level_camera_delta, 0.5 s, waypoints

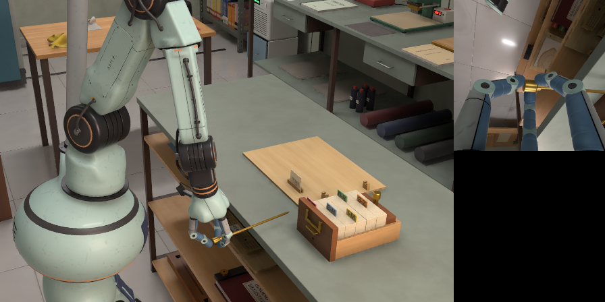R -24 857 1171, 15 98 10, 95 -17 28, 16, tips 0 -16 145, 15 9 146, -12 8 145. Base. Camera 898, 0 47 89, 100 0 0

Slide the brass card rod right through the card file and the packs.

R520516433499515500485t500510495i483489489m514494493 B500500500
